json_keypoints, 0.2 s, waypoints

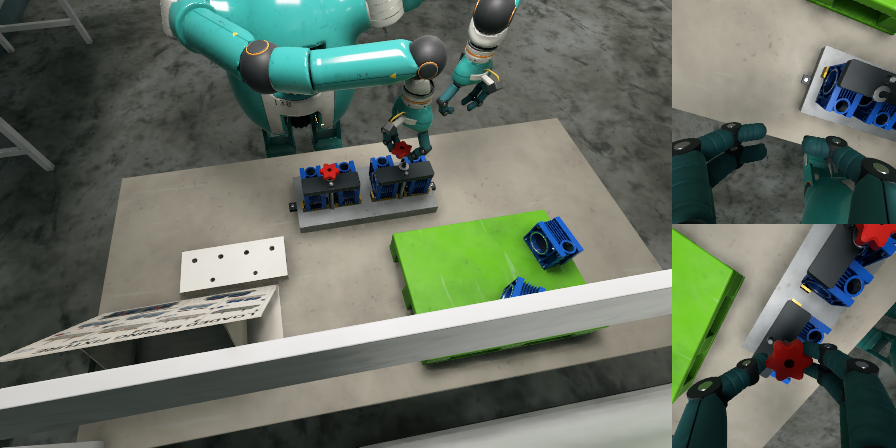R 395 220 208, -1 -1 -100, -80 -60 1, 33, tips 0 -24 144, 12 25 146, -12 25 146. L 305 381 221, 0 0 -100, 26 -97 0, 33, tips 0 26 129, 12 -25 131, -12 -24 130. Base. Camera 916 -20 822, -50 7 -87, 17 99 -1
{"right": {"points": [395.9, 221.3, 327.9, 416.2, 236.0, 207.7, 373.9, 204.7, 208.2], "thumb": [0.0, -24.3, 144.4], "index": [11.5, 25.4, 146.2], "middle": [-11.5, 25.3, 146.5]}, "left": {"points": [304.4, 380.6, 341.3, 311.5, 355.1, 221.3, 297.6, 406.7, 221.4], "thumb": [0.0, 26.0, 129.0], "index": [11.5, -24.7, 130.5], "middle": [-11.5, -24.2, 130.3]}, "base": [0.0, 0.0, 0.000]}

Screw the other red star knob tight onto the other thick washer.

{"right": {"points": [393.4, 236.1, 303.9, 408.0, 249.3, 184.1, 380.1, 224.2, 183.8], "thumb": [0.0, 6.7, 130.1], "index": [11.5, -1.5, 136.2], "middle": [-11.5, -2.6, 135.5]}, "left": {"points": [304.3, 380.6, 341.4, 311.4, 355.2, 221.4, 297.6, 406.4, 221.4], "thumb": [0.0, 26.1, 128.9], "index": [11.5, -24.8, 130.4], "middle": [-11.5, -24.3, 130.2]}, "base": [0.1, 0.0, 0.000]}
